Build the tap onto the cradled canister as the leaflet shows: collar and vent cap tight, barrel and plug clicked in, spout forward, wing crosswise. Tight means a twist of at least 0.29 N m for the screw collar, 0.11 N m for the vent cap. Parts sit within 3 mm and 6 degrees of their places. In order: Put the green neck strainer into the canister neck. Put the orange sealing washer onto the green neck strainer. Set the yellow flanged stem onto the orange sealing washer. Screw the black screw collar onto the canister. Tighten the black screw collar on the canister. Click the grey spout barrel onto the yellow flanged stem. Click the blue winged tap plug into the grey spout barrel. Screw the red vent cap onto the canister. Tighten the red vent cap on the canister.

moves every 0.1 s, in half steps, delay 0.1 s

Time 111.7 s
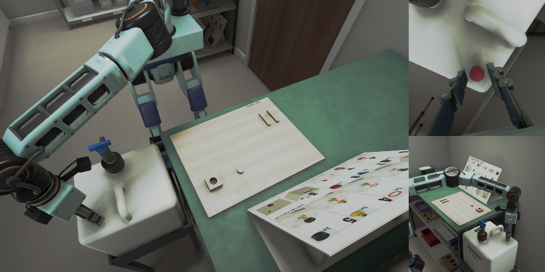C554 R416640290500600501591500458042e465559362

R500500500498416499500
R500500500498396499500
R500500500500392500500
R500500500500394500500
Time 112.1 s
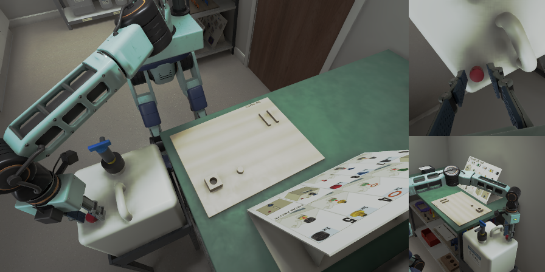C554 R417640290500600500598500520042e465558362

R500500500500394500500
R500498500500396500500
R501498498500396500500
R500500500498394499500e504496502
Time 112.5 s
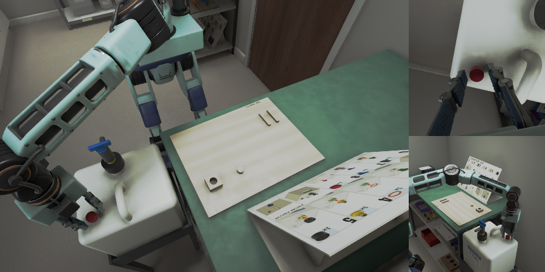C554 R416640290500600501554500584042e464556363

R500500500498392499500
R500500500500392500500
R500500500499394502500
R500500500500394500500
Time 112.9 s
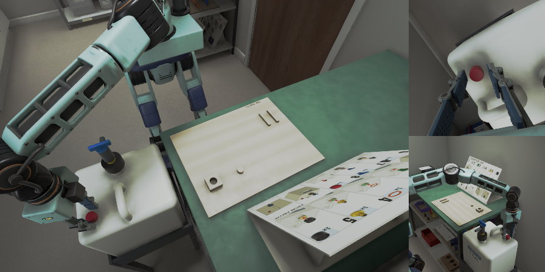C554 R416640290500600500476500597042e463554363

R503498499500392500500
R498500499498394499500
R500500500498394499500
R498500499500394500500
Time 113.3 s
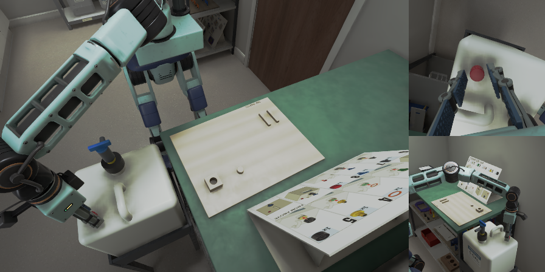C554 R417640290500600499412500548042e462551363

R500500500500396500500
R500500500500396500500
R500498500498394499500
R500500500498394499500
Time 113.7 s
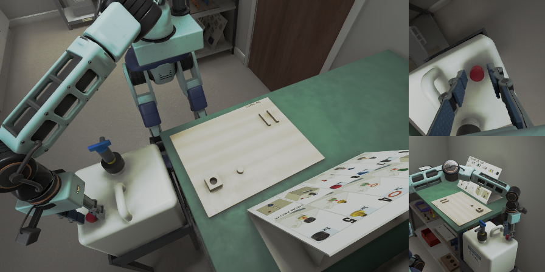C554 R417640290500600500404500471042e460549364

R499500502500394500500
R500500500500394500500
R501498498500392500500
R500500500500394500500
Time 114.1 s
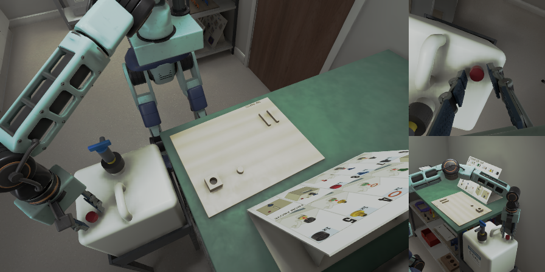C554 R417640290501600500455500411042e458546364

R500500500498394499500
R500500500498392499500
R497498501500394500500
R500500500500394500500
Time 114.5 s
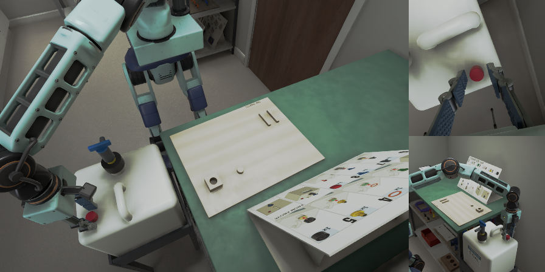C554 R417640290501600500534500406042e455543364

R500500500500402500500
R500500500500438500500
R500500500500478500500
R500500500
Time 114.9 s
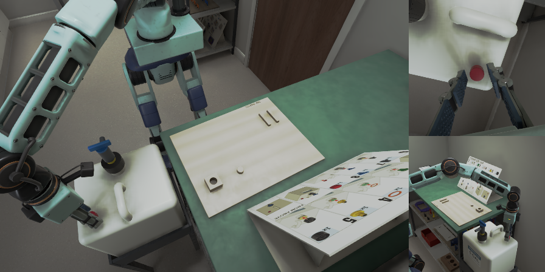C554 R416640290501600501580500440042e452542365

hold
R500500500500500500460
R500500500500500500460
R500500500500500500460
R500500500500500500464
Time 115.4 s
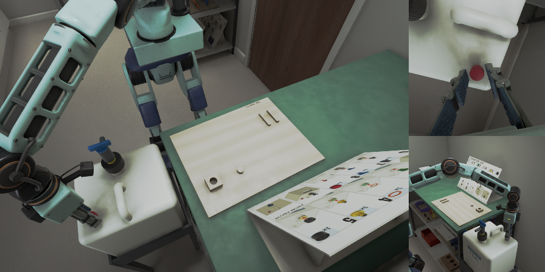C554 R416640290500600501580500440031e452542365

hold
hold
R500500500500508500500
R500502500500546500500
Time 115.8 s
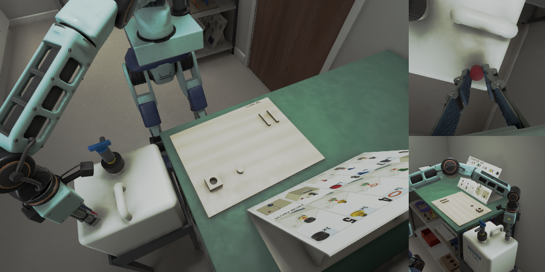C554 R416640290501600501580500439025e452542365

R500502500500584500500
R500502500500604500500
R502502501500606500500
R502502501500606500500
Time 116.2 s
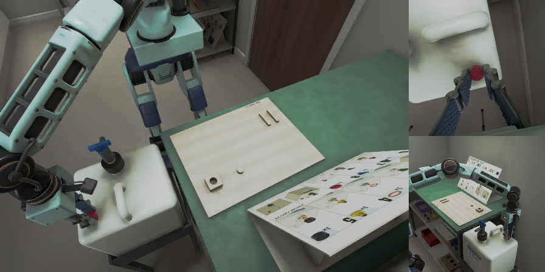C554 R416640290501600500528500404025e454543364

R502502501500608500500
R500502500500606500500
R501502498500606500500
R501502498500606500500
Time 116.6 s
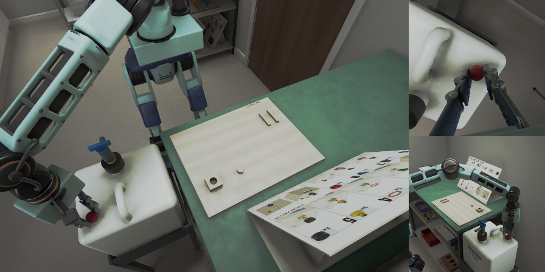C554 R416640290501600499450500413025e457546364

R501502498500606500500
R501502498500606500500
R501502498500608500500
R501502498501606498500
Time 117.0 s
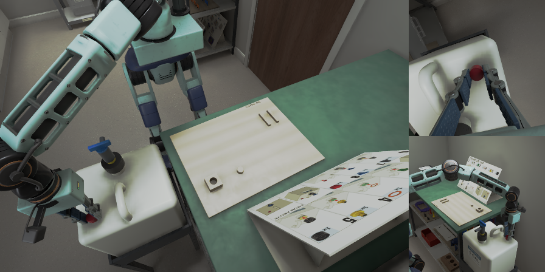C554 R416640290500600499403500477025e461548364

R501502498501606498500
R501502498500606500500
R501502498500606500500
R498502499500608500500
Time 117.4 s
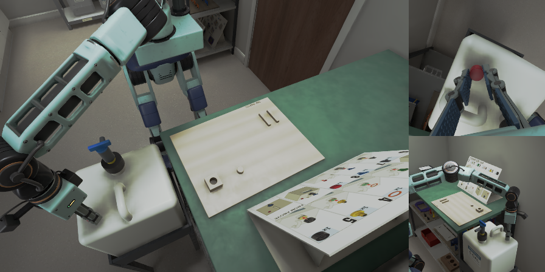C554 R417640290500600499416500554025e463551363

R498504499502606501500
R500504500502606501500
R500504500502608501500
R500504500502606501500
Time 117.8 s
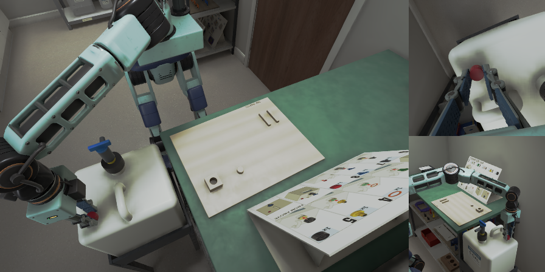C554 R417640290499600500482500598025e464554363

R499504502502606501500
R499504502502606501500
R499504502502606501500
R499504502503608499500
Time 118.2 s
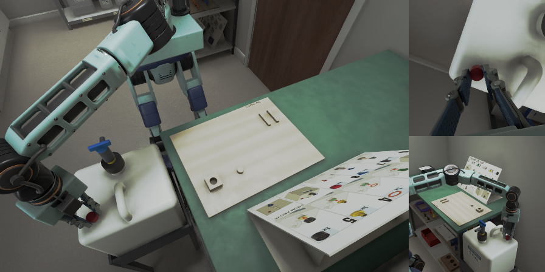C554 R417640290499600500559501581025e465556363

R499504502501606498500
R499504502500606500500
R499504502502606501500
R501504503503606499500
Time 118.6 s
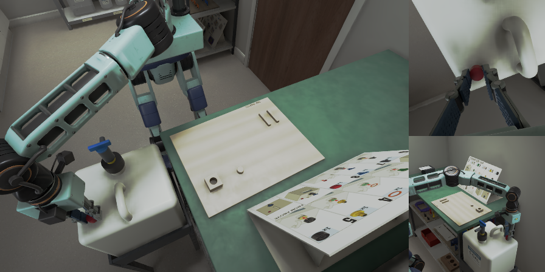C554 R416641290500600500599500514025e465558362

R501504503503600499500
R501504503500564500500
hold
hold
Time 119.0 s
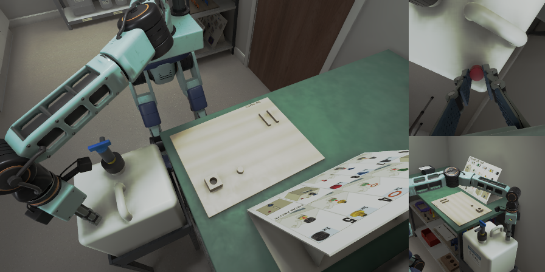C554 R416641290500600500590500457025e465560362

hold
R501504503503500499517
hold
hold
hold
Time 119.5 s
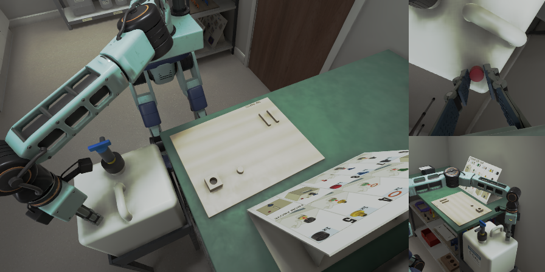C554 R417641290500600501590500456034e465560362

hold
hold
R500500500498478499500
R500500500498438499500
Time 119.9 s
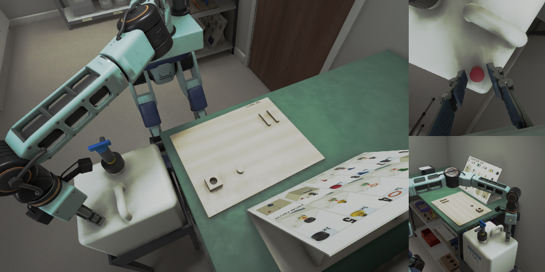C554 R417641290500600501591500458042e465560362

R500498500500412500500
R500498500500408500500
R500500500500406500500
R500500500500406500500
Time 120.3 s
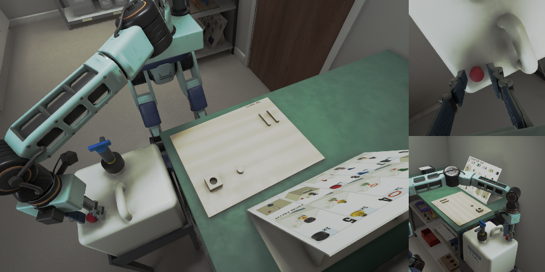C554 R417641290500600501598500521042e465559362

R498500499500404500500
R500500500500406500500
R500500500500404500500
R500500500498406499500
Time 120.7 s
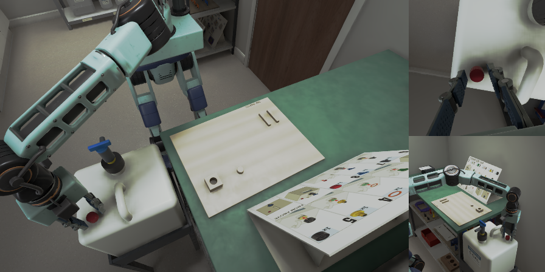C554 R416641290499600501559500581042e464557363

R500500500498428499500
R500500500500464500500
hold
R500500500
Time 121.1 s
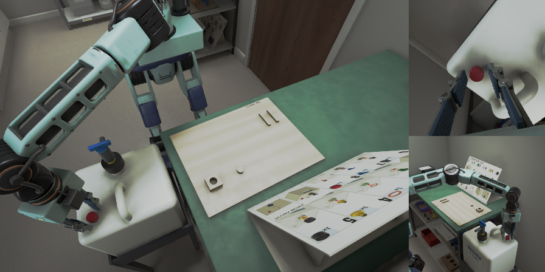C554 R416641290500600500520500598042e464555363

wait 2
R501500498
R501500498500500500460
R501500498500500500460
R500500500500500500460
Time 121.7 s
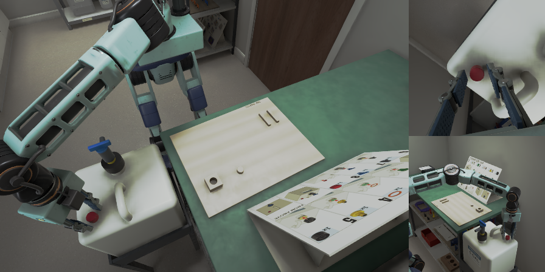C554 R417641290500600500520500598042e463555363

R500500500500500500465
hold
hold
R500500500499524502500
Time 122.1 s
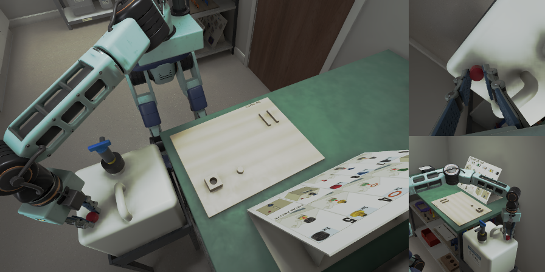C554 R417641290500600501520500598025e463555363

R500500500499566502500
R500500500500594500500
R500500500500600500500
R500502500500604500500
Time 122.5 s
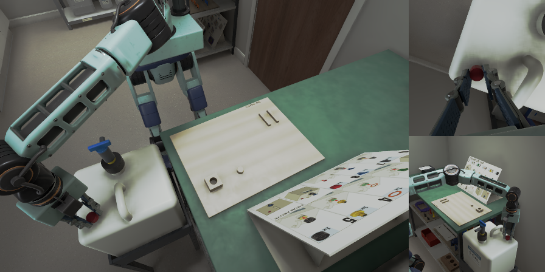C554 R417641290499600500558500581025e464556363

R500502500500604500500
R502502501500604500500
R502502501500604500500
R502500501501582498500
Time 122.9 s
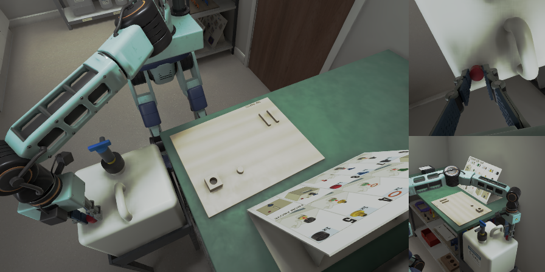C554 R416641290499600500598500517025e465558362

R500500500501538498500
hold
R502500501500502500500
hold
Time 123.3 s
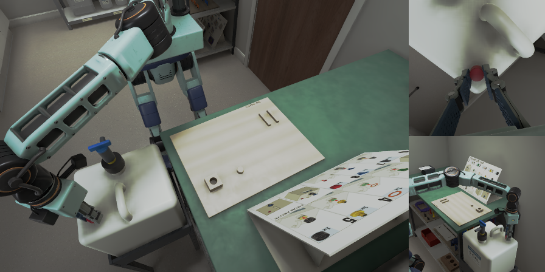C554 R416641290500600501598500481025e464559362

hold
R502500501500502500517
hold
R500500500500500500500
hold
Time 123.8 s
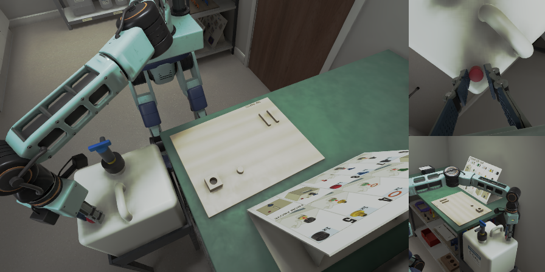C554 R417641290500600500598500480037e465559362

hold
hold
R500478500
R501452503500500500540
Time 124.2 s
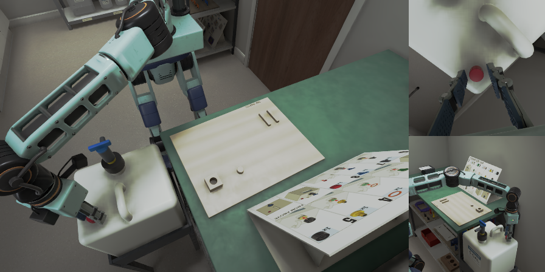C554 R417641290500600500598500480042e465559362

R501428512500500500540
R503418521500500500540e518460509
R505410527500500500537
R507414532
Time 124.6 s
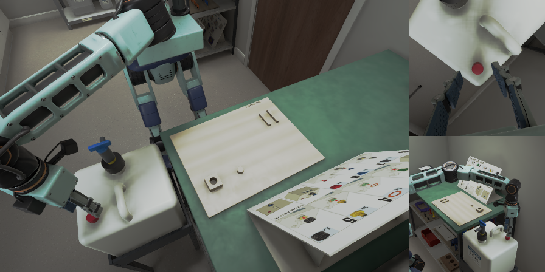C554 R417627292500600500598500480066e468551364

R507432528
R504454520
R502476510
hold
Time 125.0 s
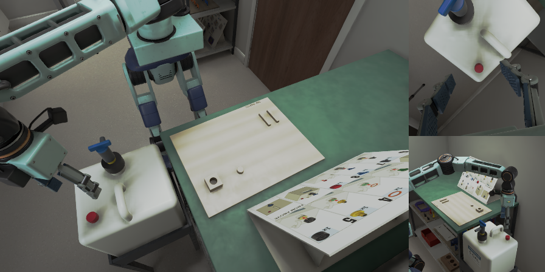C554 R418612298500600500598500480090e472542368

hold
hold
hold
hold
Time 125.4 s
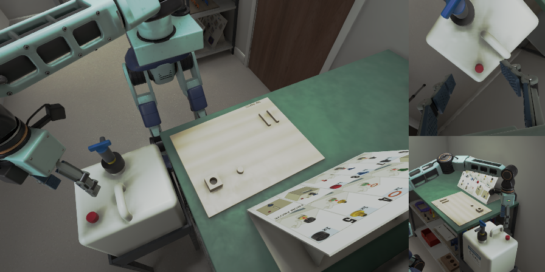C554 R419611298500600500598500480090e472542368

hold
hold
hold
hold
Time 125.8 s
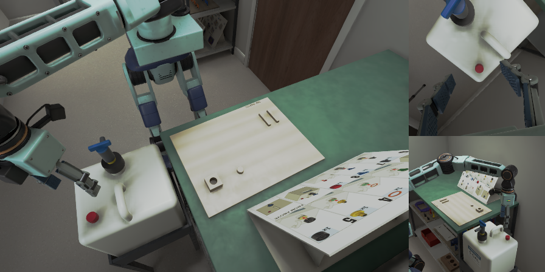C554 R419611298500600500598500480090e472542368

hold
hold
hold
hold
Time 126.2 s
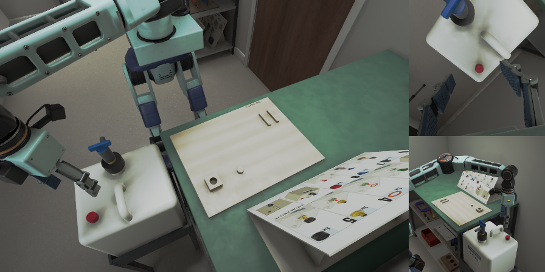C554 R419611298500600500598500480090e472542368

done
